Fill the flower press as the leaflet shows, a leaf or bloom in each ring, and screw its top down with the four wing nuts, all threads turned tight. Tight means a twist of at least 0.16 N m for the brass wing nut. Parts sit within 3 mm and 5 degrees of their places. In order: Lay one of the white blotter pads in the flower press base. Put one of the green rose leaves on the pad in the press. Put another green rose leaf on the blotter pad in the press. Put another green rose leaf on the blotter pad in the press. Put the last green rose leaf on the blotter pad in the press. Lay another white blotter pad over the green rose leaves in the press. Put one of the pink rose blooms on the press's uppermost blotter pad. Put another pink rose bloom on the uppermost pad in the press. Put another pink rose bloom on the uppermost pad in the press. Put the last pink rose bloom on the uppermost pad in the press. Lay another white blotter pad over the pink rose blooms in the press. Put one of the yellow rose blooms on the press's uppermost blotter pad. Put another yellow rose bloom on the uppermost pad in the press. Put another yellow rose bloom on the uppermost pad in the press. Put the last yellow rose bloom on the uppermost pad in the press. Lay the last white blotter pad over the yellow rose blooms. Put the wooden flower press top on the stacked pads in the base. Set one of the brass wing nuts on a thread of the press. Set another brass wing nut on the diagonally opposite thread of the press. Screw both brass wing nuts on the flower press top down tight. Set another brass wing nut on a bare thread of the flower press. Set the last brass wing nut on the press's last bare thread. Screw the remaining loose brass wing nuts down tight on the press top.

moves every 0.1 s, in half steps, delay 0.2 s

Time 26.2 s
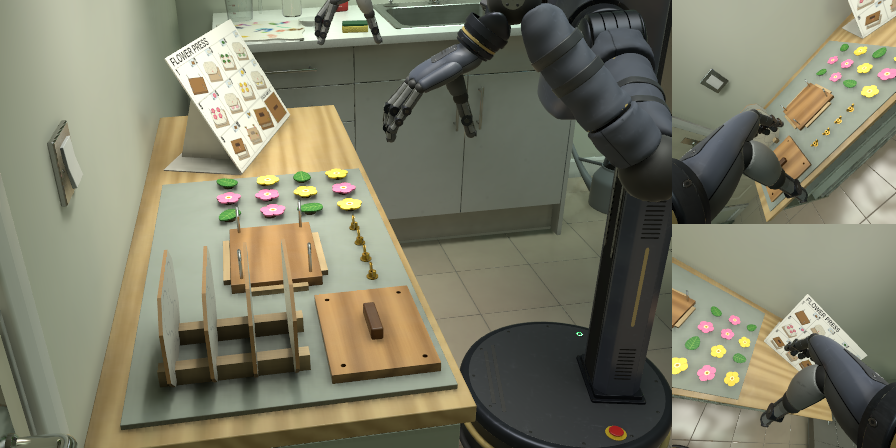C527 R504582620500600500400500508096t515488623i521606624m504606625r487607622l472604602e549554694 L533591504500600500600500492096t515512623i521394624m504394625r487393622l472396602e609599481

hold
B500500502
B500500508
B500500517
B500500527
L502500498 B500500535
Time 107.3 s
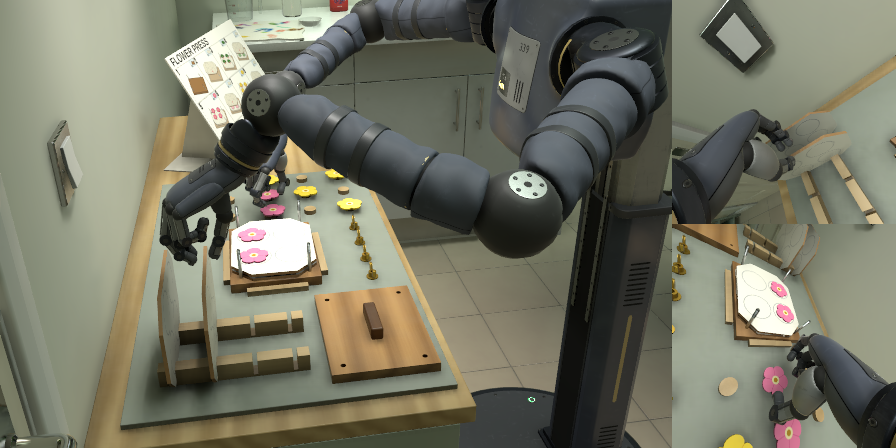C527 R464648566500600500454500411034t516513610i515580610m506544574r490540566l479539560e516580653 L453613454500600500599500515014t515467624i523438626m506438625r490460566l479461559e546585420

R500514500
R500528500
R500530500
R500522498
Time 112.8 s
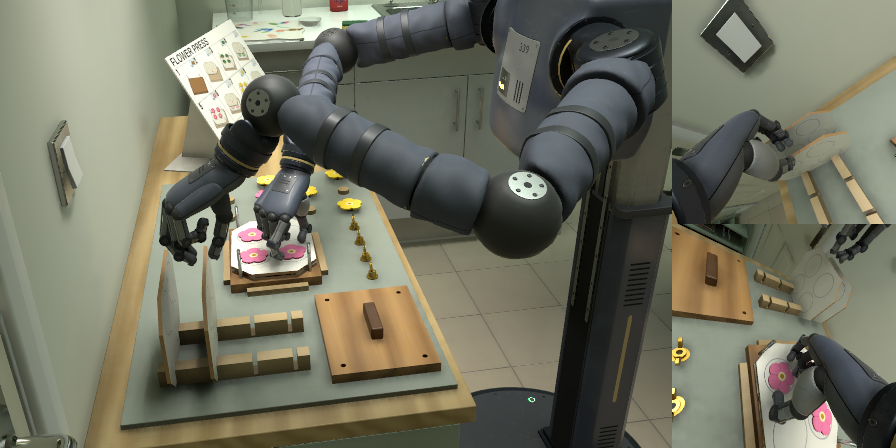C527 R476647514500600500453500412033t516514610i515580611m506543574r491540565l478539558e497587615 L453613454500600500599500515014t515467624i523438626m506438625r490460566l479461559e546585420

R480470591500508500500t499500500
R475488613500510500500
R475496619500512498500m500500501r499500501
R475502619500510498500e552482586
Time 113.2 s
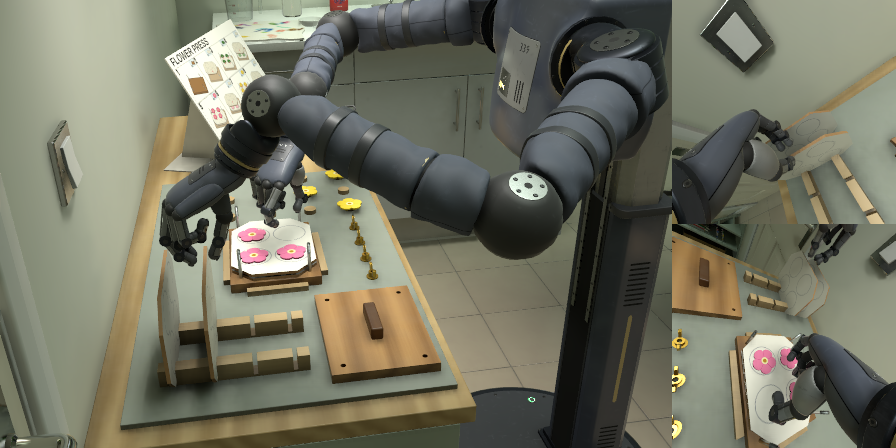C527 R473637527499600500449499414034t516513610i515580611m506544574r491540565l479539559e499580627 L453613454500600500599500515014t515467624i523438626m506438625r490460566l479461559e546585420

R475508617502510500500
R475518615502510500500
R477532613500510500500
R477538609500510500500
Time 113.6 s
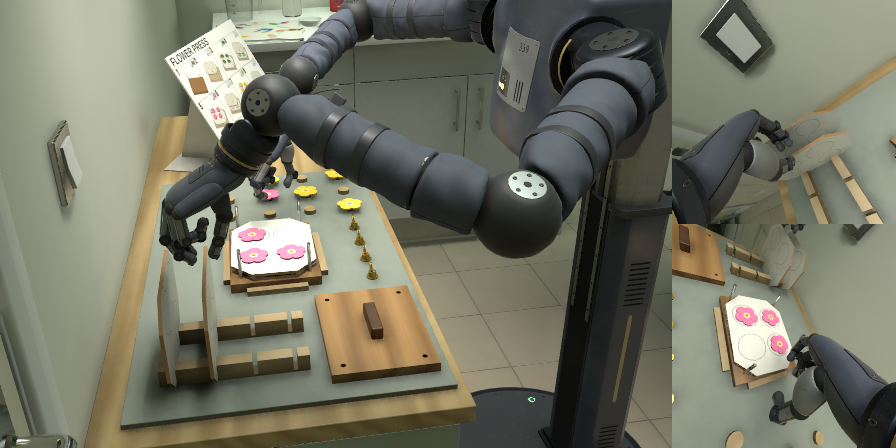C527 R467637553500600500442500419033t515513610i515580611m506543575r490540566l479539559e510577647 L453613454500600500599500515014t515467624i523438626m506438625r490460566l479461559e546585420

R478540601500510498500
R481534583500508500500
R486524559502506500500e521494517
R493512532
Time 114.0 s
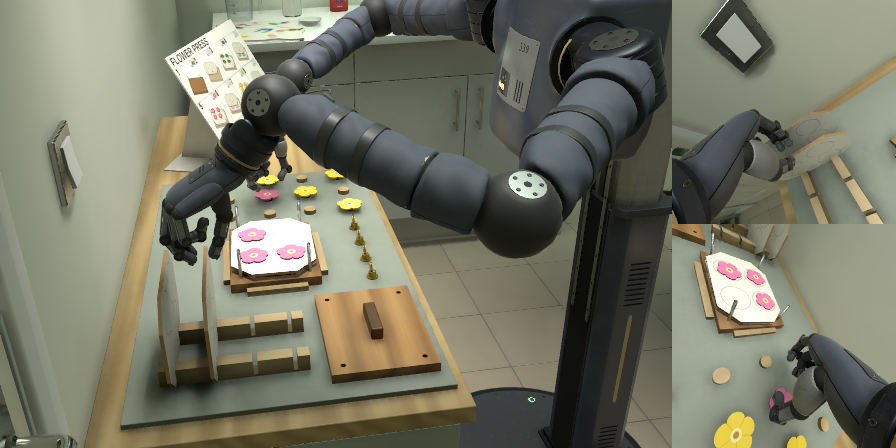C527 R462645577500600499436500423033t515513610i515580611m506544575r490540566l479539559e522578659 L453612454500600500599500515014t515467624i523438626m506438625r490460566l479461559e546585420

R497504512
hold
hold
hold
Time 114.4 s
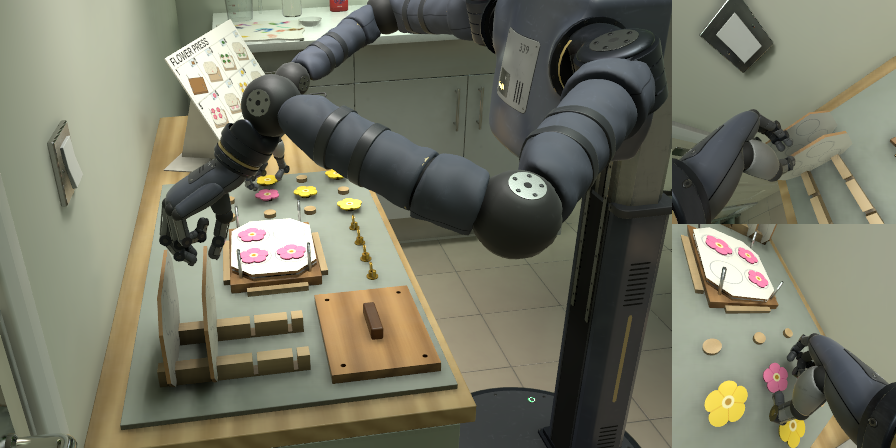C527 R460649586500600500434500425033t515513610i515580611m506544575r490540566l479539559e525577661 L453613454500600500599500515014t515467624i523438626m506438625r490460566l479461559e546585420

hold
hold
R500498498
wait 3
L500512500
R502502500 L500522500
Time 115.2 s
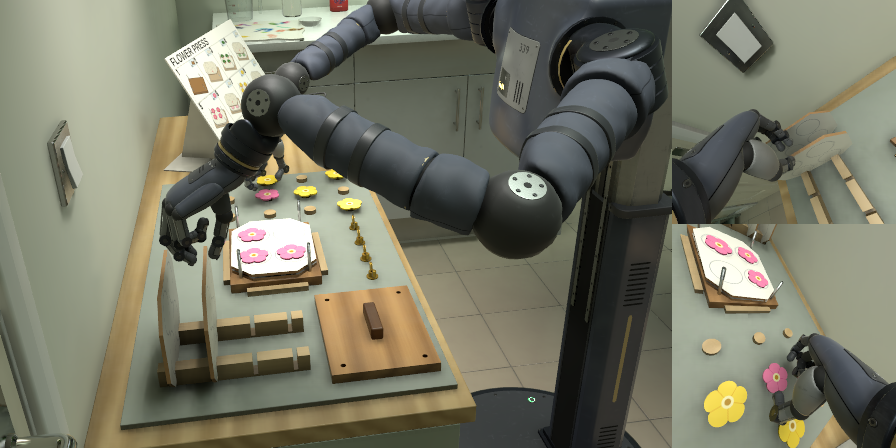C527 R460648585500600500434500425033t515513610i515580611m506544575r490540566l479539559e525577661 L453613454500600500599500515014t515467624i523438626m506438625r490460566l479461559e546585420

R502516500 L500524500
R500528500498502500500 L500524500
R500528500 L500522500
R500524500500500500500 L500518500
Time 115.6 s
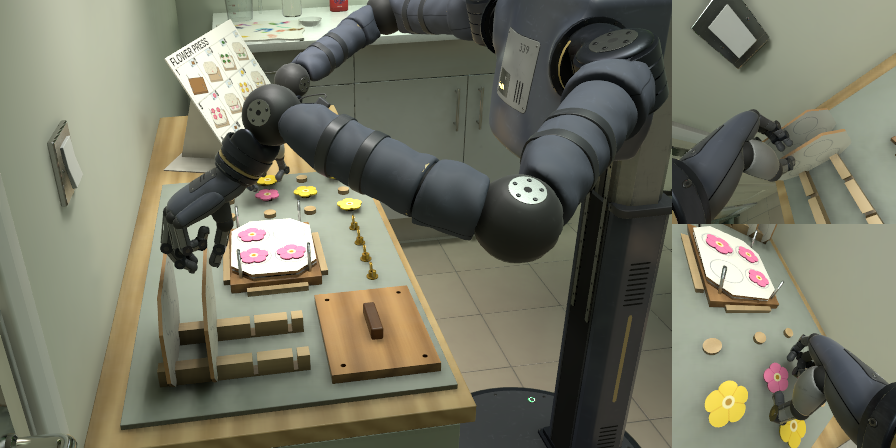C527 R460651585500600500434500425033t515513610i515580611m506544575r490540566l479539559e525578661 L453617454500600500599500515014t515467624i523438626m506438625r490460566l479461559e546587420

R500512498
hold
hold
hold
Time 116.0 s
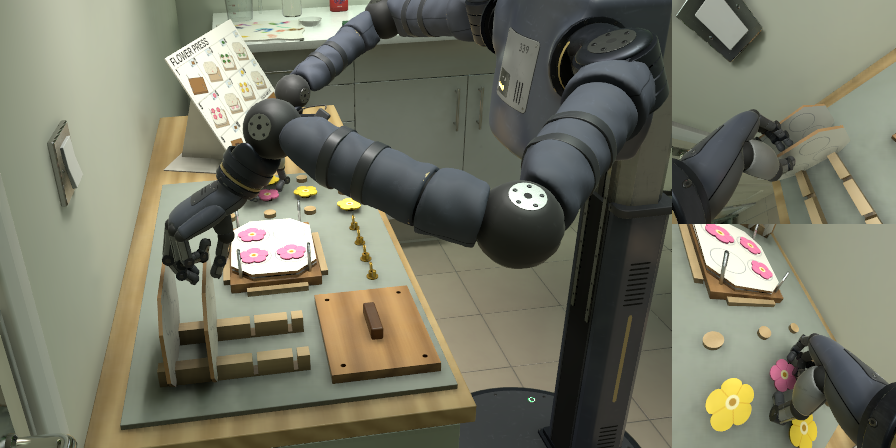C527 R460655585500600500434500425033t515513610i515580611m506544575r490540566l479539559e524580660 L452620454500600500599500515014t515467624i523438626m506438625r490460566l479461559e547588420

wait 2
Rt501505497i501495497 Lt500495500i500507500m500505500
hold
Rt501505498 Lt500495500i500507499m500505500
Rt501504499i501495499 Lt500495500i500507499m500505500
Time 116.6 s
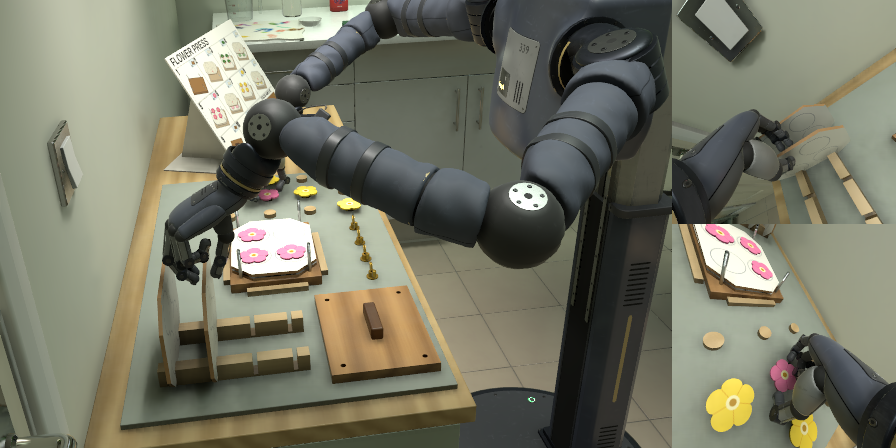C527 R460655585500600500434500425029t515516608i516577609m506544575r490540566l479539559e524580660 L452620454500600500599500515009t515465624i524442626m506441626r490460566l479461559e547588420

Rt500501500i500499500 L500502500t500501500i500502500m500505500
Rt500502499i500497499m500500498r500500498l500500499 Lt500499499i500502499
Rm500500497r500500497l500500497 Lt501493497i499503498m500501498r500500499
Rt500503499m500500497 Lt501486496i499505498m500502498r500500497l500500498
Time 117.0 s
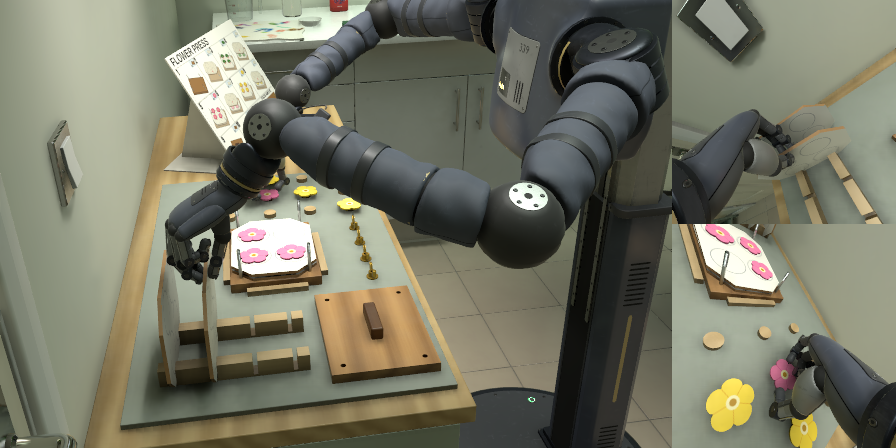C527 R460655585500600500434500425027t516518607i516575608m506544575r490540566l479539559e524580660 L452620454500600500599500515003t515463625i524446626m506446626r490460566l479461559e547588420

Rm500500497r500500497l500500497 Lt501484495i498506498m500504497
Lt501486496r500500497l500500497
Rm500500497r500501498l500501499 L500490500i498508497m499506497r500500497
L500472500t501488496l501500498
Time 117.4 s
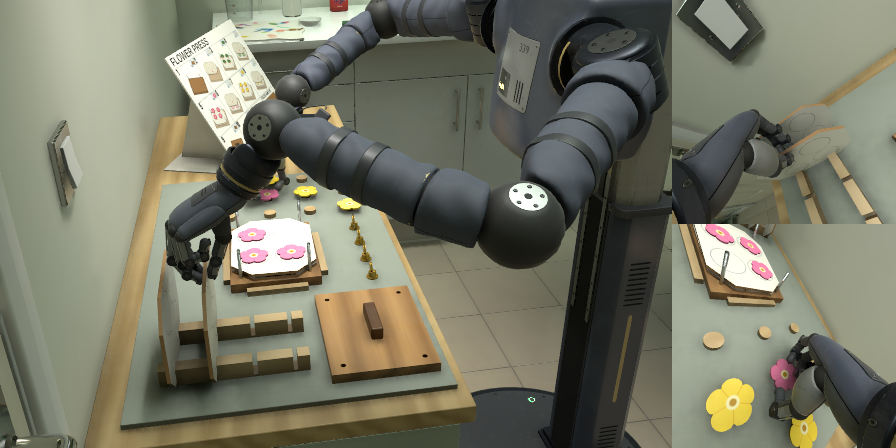C527 R460655585500600500434500425027t516518607i516576608m506544571r490540562l478539556e524580660 L452620454500600500599500515000t515461624i524446626m507445625r491460564l479460557e547588420

R502494498 L506454502498502500500r499500497l501499498
R504480492500502500500 L514444503496506500500
R507460476500506500500 L538450510490514498500r500500497l500500498
R512444451500510500500 L573466519482528497500r500499497l500500498
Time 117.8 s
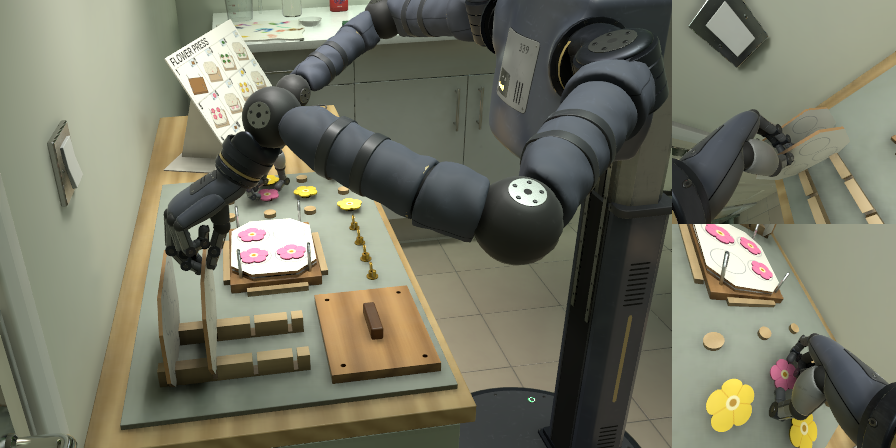C527 R460654585500600500433500425027t516518607i516576608m506544568r490541561l478540555e525579661 L453613454500600499599500514000t515461624i524446626m506445625r490460560l479460555e546585419

R517432431500514500500 L597482524476536497500e545480466
R523424417502516500500 L603488526476538495500e551478464
R524432405500518500500 L589492522480534495500r500499499l500499499
R526452395500522500500 L563496515484526497500
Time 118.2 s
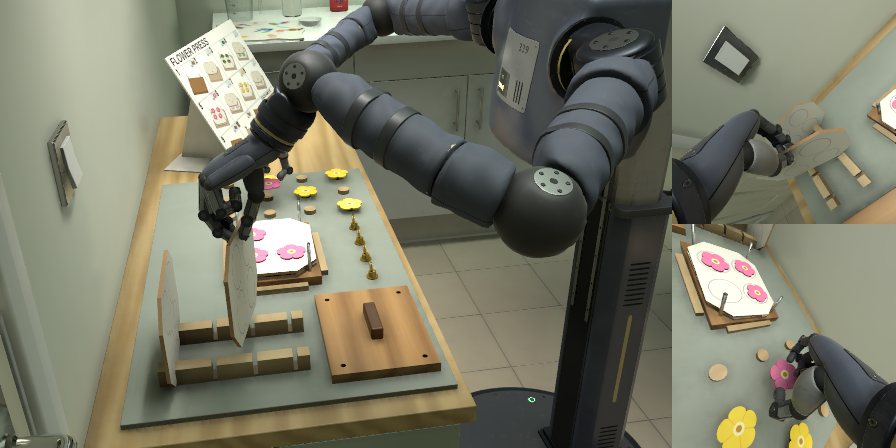C527 R463641573500600500427500432027t516518607i516576608m506544568r490541561l478540555e520577657 L470606458500599484600499493000t515461624i524446626m506445625r490459557l479460552e555581413

R527474389500524500500e431508421 L536498510490514496500
R529492383500524500500e428512403 Lr499499499l500499499
R528520393500522500500e440528400 L502500500500502498500
R522550413500518500500e458542412
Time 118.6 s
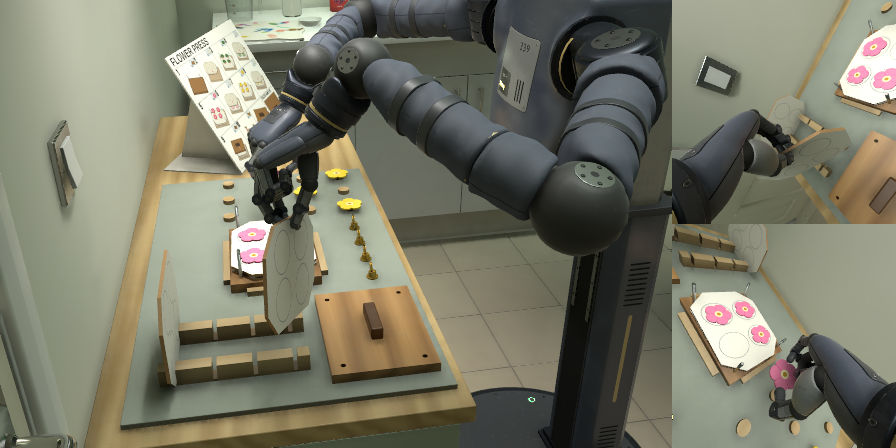C527 R469632550500600500417500445027t516518607i516576608m506544568r490541561l478540555e505578640 L482605461498597474597495477000t515461624i524446626m506445625r490458557l478459552e558579411

R516562443500512500500e477540437
R509554474500506500500
R504534492
R502516500
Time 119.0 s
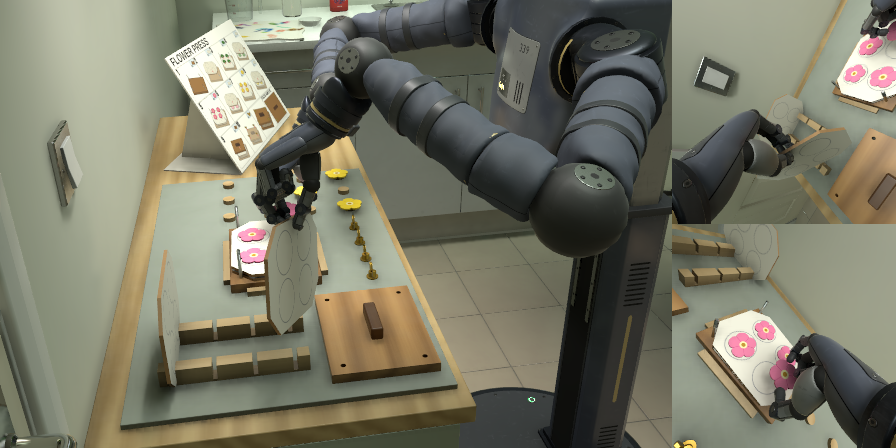C527 R474642533500600500411500455027t516518607i516576608m506544568r490541561l478540555e500586625 L482605461499597474597495477000t515461624i524446626m506445625r490458556l478458551e559579411

hold
hold
hold
R498506500
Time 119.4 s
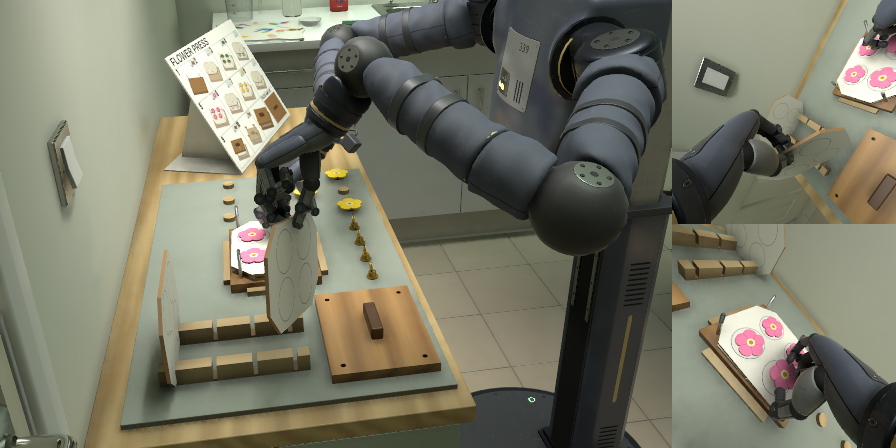C527 R474645533500600500411500455027t516518607i516576608m506544568r490541561l478540555e500588625 L482605461499597474597495477000t515461624i524446626m506445625r490458556l478458551e558579411

R498514500
R500516500 L500500500
R500512500
R500508500
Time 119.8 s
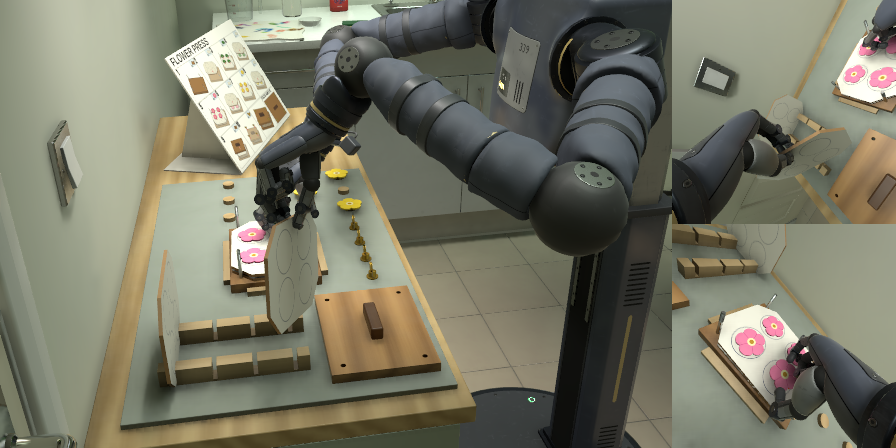C527 R474647533500600500411500455027t516518607i516576608m506544568r490541561l478540555e500589625 L482605461499597474597495477000t515461624i524446626m506445625r490458556l478458551e559579411

hold
hold
hold
Rt499501500i500498500 L506500512494510500500
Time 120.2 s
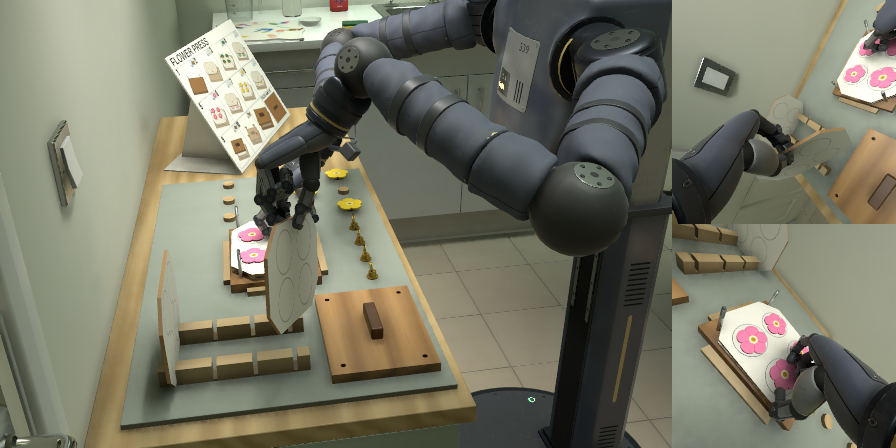C527 R474649533500600500411500455027t516518607i516576608m506544568r490541561l478540555e500590625 L482605461499597474597495477000t515461624i524446626m506445625r490458556l478458551e559579411

R502496500t500499500i500499500 L515500527484524499500
R502486502i500502500 L524500545472540495500
R500472506t500497501i500503501 L531500561464554496500
R501456518t499496503i499505503m500500501r500500501l500500501 L537502569460564494500
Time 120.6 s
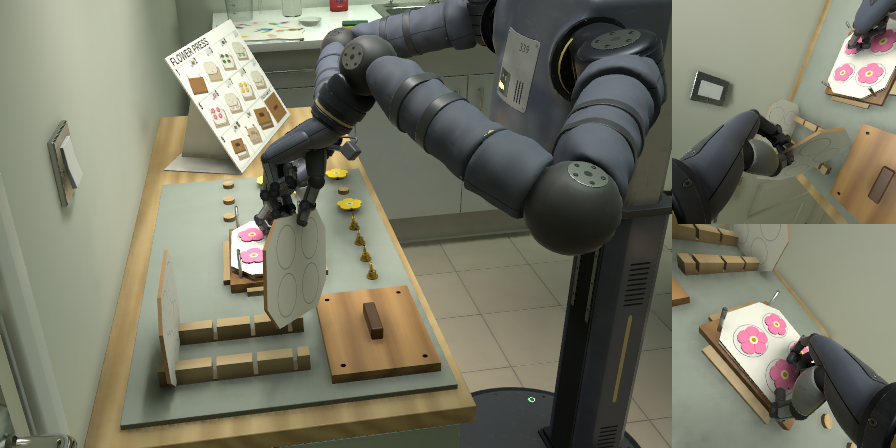C527 R474648533500600500411500455027t516517607i516575608m506544568r490541561l478540555e500589625 L484605465496594466593491465000t515461624i524446626m506445625r490458556l478458551e557579412

R503446534500504500500m500500504r500500502l500500502 L541504570458568492500
R509458568500510500500m500500505e523470561 L541504570456568494500
R512478600500514500500r500500502l500500502e542472586 L539504568456568494500
R513494616500514500500m500500502r500500502 L535506565456568494500
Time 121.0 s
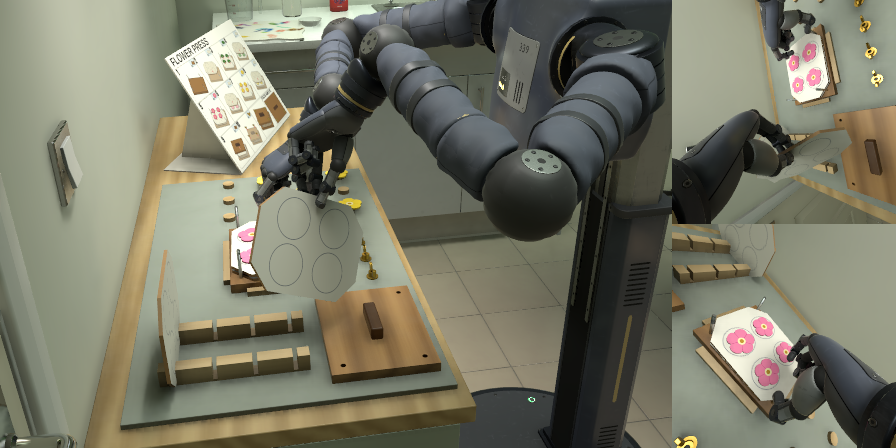C527 R474638538500600500410500457033t515514610i515580611m506543571r490541562l478540557e501585629 L491606479478580445566470431000t515461624i524446626m506445625r490458556l478458551e548578417

R513506616500514500500r500500502l501500501 L528510559456566494500
R513520612500514500500m500500501r500500502 L520516549456566494500e458482538
R511532608500514498500l501499501 L514522541456568494500e464482540
R510540600502514498500 L506524536456568494500
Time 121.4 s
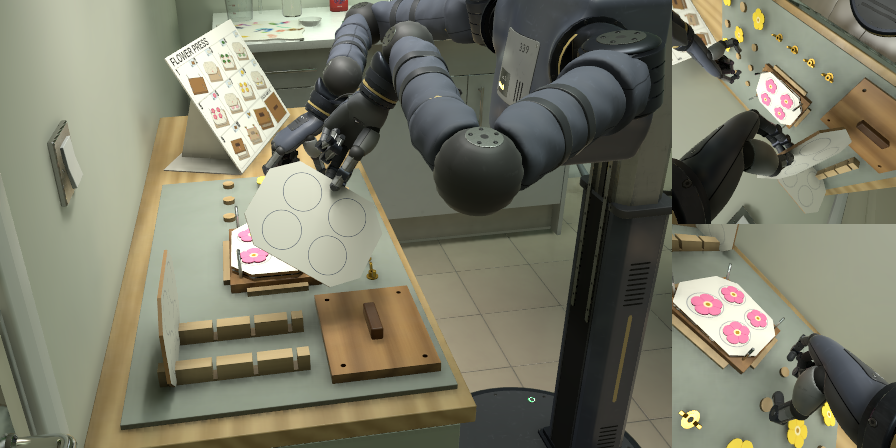C527 R477638564499600499405499468034t515513610i515581611m506543574r490541565l478540558e513581649 L497607493450561438524441423000t515461624i524446626m506445625r490458556l478458551e536575426

R510542588502512500500 L499526532456568492500
R507534564500508500500 L495528528456568492500
R506522540500506500500 L495528526458566494500
R503510520 L493526524460564494500
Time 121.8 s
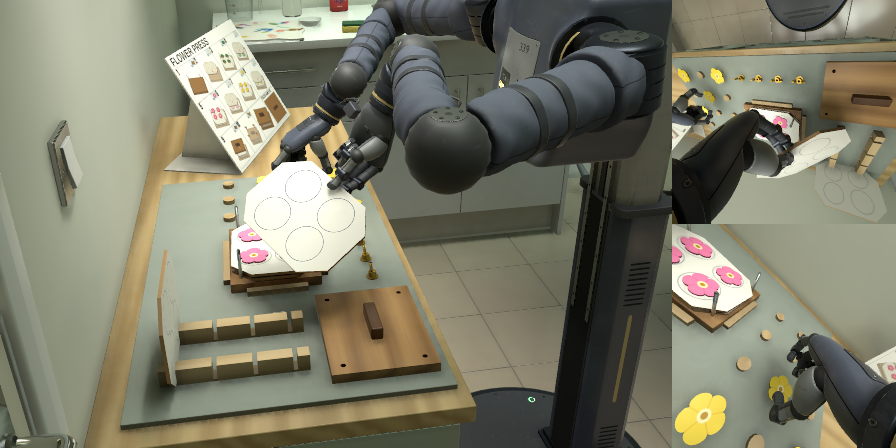C527 R479646584500600500403500477034t515513610i515581611m506543574r490540566l479539559e529580664 L497612501424545454484417446000t515461624i524446626m506445625r490458556l478458551e529572434

L493524522464558494500
L495518518472544495500
L496510510482528497500
L500504504492514498500
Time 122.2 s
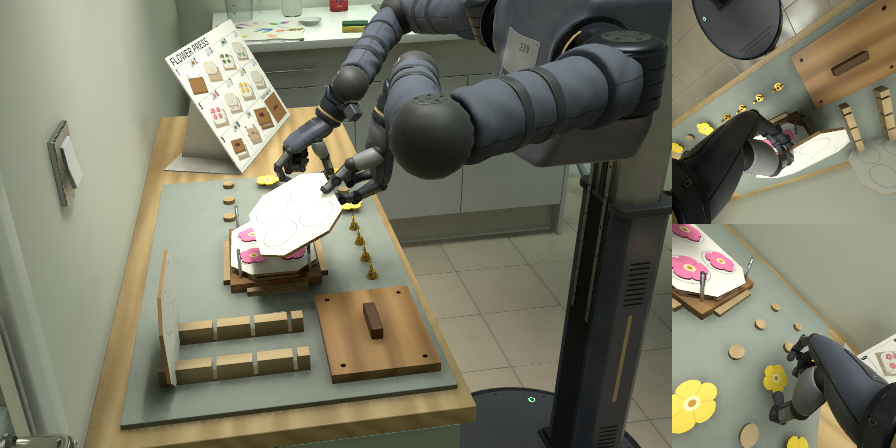C527 R479648588500600500402500478034t515513610i515581611m506543574r490540566l479539559e533579666 L494617507410539480463408485000t515461624i524446626m506445625r490458556l478458551e525570439

hold
L500500500
hold
L498500504
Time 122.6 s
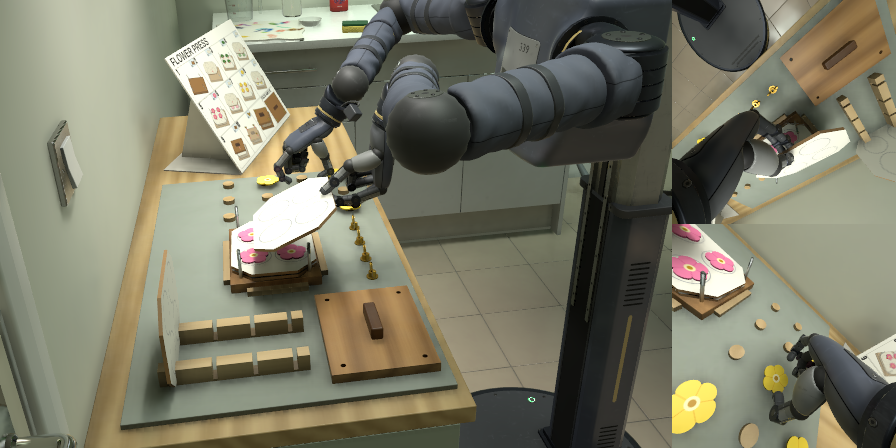C527 R479648588500600500402500478034t515513610i515581611m506543574r490540566l479539559e533579666 L494618508409539486461408494000t515461624i524446626m506445625r490458556l478458551e524569440

L491500516
L477504531500498502500
L462506554500496504500
L453510568500496504500
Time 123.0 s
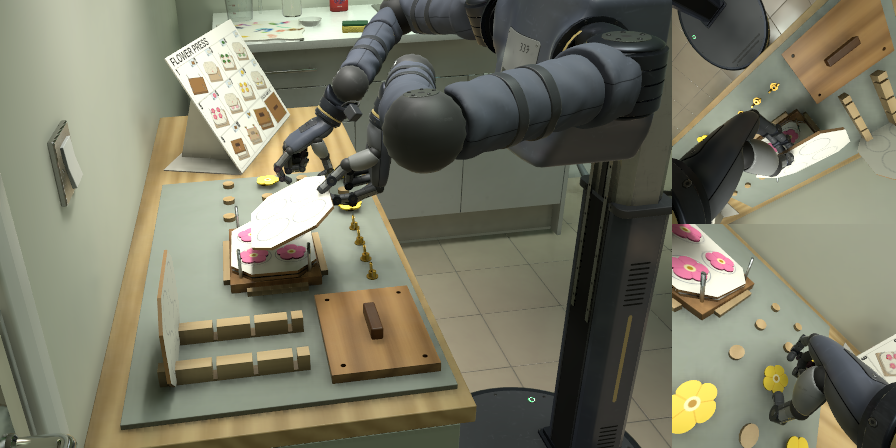C527 R479648588500600500402500478034t515513610i515581611m506543574r490540566l479539559e533579666 L491619512409539486462408493000t515461624i524446626m506445625r490458556l478458551e522569444

L458522560500498504500m500505498r500499500
L472534541
L487542519
L496546502
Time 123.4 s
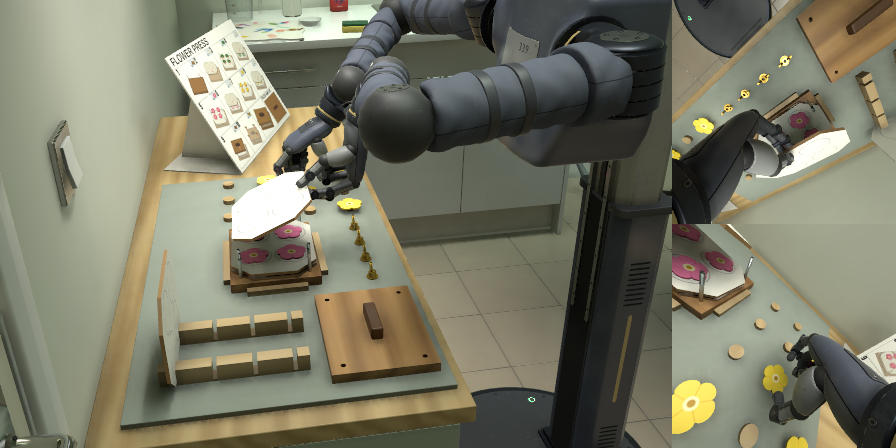C527 R479648588500600500402500478034t515513610i515581611m506543574r490540566l479539559e533579666 L482623524408537483464407493000t515461624i524446626m506445625r490457556l478458551e516572457

L498540498
L498532498
L498528496
R498504498 L500526494t504488496m499507497
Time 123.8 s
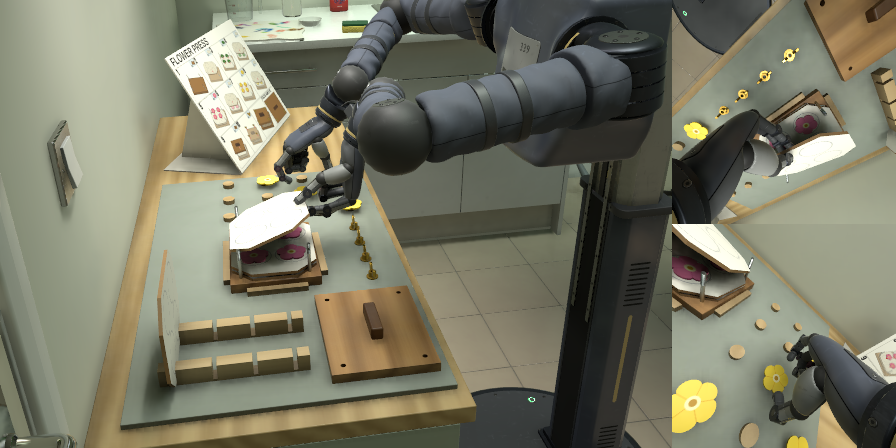C527 R479648588500600500402500478034t515513610i515581611m506543574r490540566l479539559e533579666 L482631525408536484464407493000t514461624i523447625m506445626r490457556l478458551e516577458

R498516498 L502526494
R500528498 L502526494
R500528498 L502526496
R500522500 L502524498
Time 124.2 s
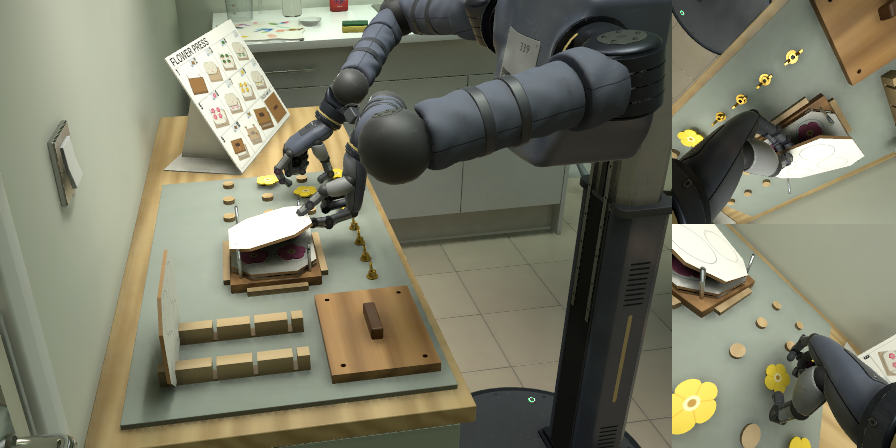C527 R479651588500600500402500478034t515513610i515581611m506543574r490540566l479539559e533580666 L483637525408536484464407493000t513461624i523447625m506444626r490457556l478458551e516580459

R500514500 L502514498
hold
hold
hold
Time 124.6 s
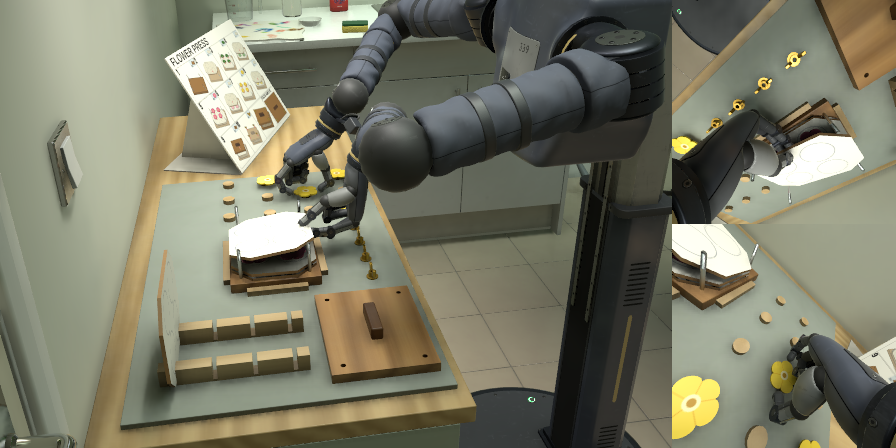C527 R479655588500600500402500478034t515513610i515581611m506543574r490540566l479539559e532582665 L483641525408536484465407493000t514461624i524447625m506444626r490457556l478458551e516583459

L500500500
hold
Rt501505497i501495497 Lt502494498i499504499m500504498
Lt499500500i500501500m500501500
Lt500502500i500499500m500498500
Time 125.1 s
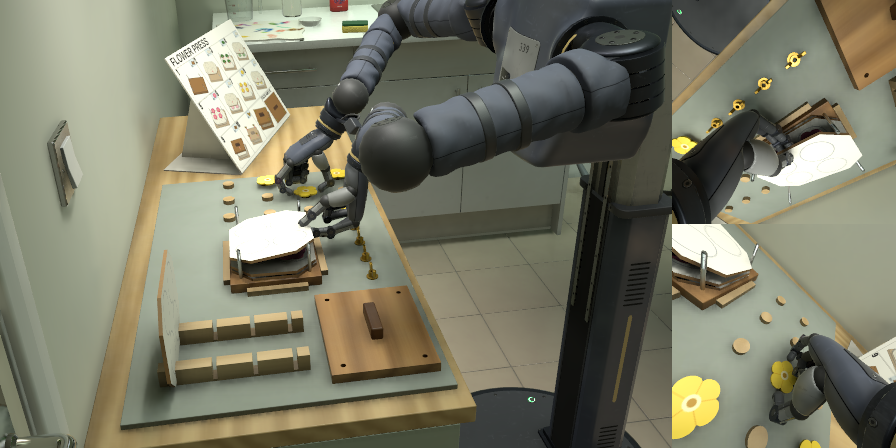C527 R479655588500600500402500478034t515513610i515580611m506543574r490540566l479539559e532582665 L483641525408536484464407493000t514461624i524447626m506444626r490457556l478458551e516583459

Rt500504499i500497499 Lt500503500i500497500m500497500
Rt500501499i500498499 Lt500503500i500496500m500496500
Rt500502499i500497499m500500498r500500498l500500499 Lt500505500i500493500m500495500r500501502l500501501
Rm500500497r500500497l500500497 Lt501503500i500495499m500496499r500500504l501502505
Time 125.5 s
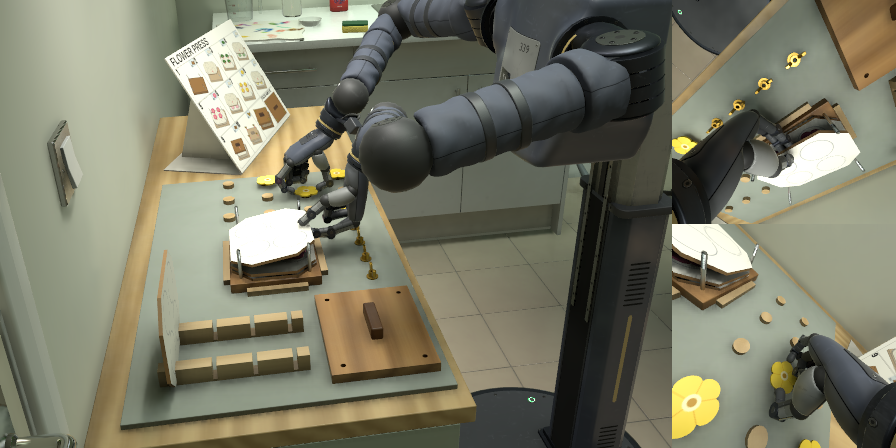C527 R479655588500600500402500478027t516518607i516576608m506543574r490540566l479539559e533582665 L483641525408536484464407493006t514464624i524444626m506442626r490457556l478458551e516583459

Rm500500497 Lt501502500r500501504l500501503
Rm500500497r500500497l501500498 L500500498r500503504l501502505
Rm500500497r500501498l500501498 Lr500502504l501501504
Rr500501498 Lm501500500r500501505
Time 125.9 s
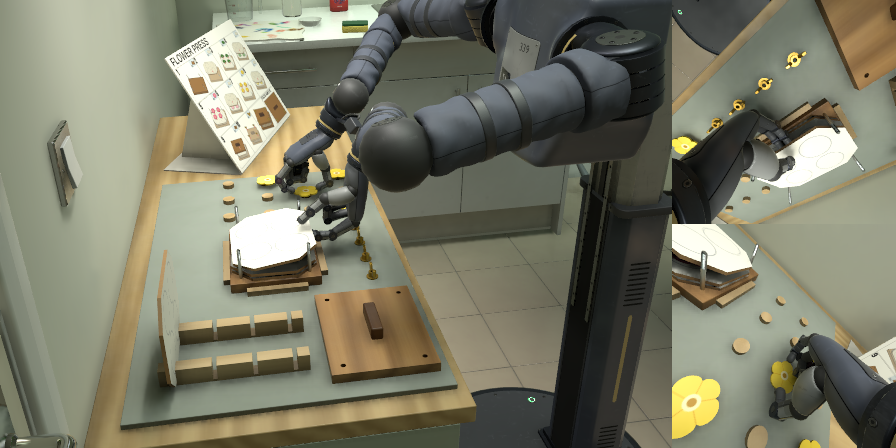C527 R479655588500600500402500478027t516518607i516576608m506544571r490540563l478539557e533582665 L483641525408536484464407493014t515467624i524438625m506438625r490457560l478460554e516583459

hold
L502500500m500501500l500500502
L506502502r500500501
L510504502
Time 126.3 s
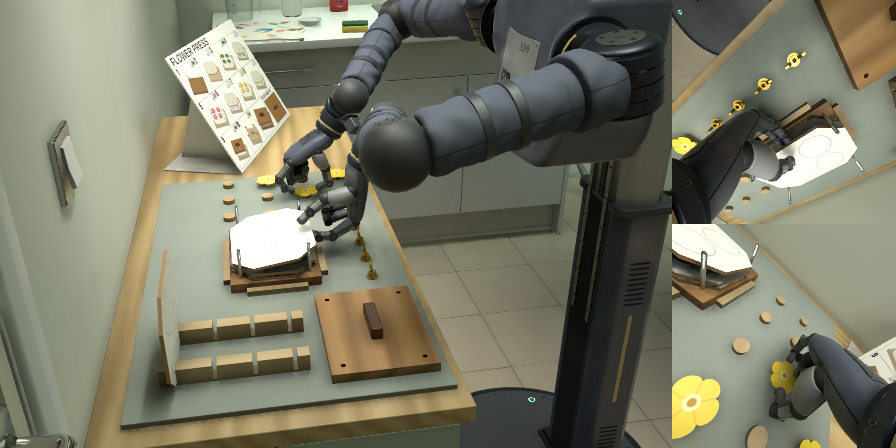C527 R479655588500600500402500478027t516518607i516576608m506544569r490541561l478540555e533582665 L483641525408536484464407493014t515467624i524438625m507438625r490460565l479461558e517583459

L512506501
L514508501
L514508503
L520502503
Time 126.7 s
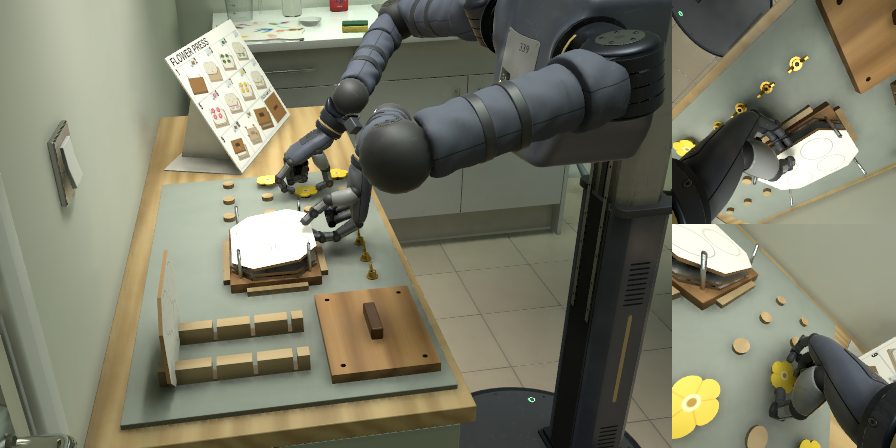C527 R479655588500600500402500478027t516518607i516576608m506544568r490541561l478540555e533582665 L485642525408536484464407493014t515467624i524438625m506439625r490460566l479461560e517583459

L528494505
L532472505
L530442505502498500500
L526422493512484501500
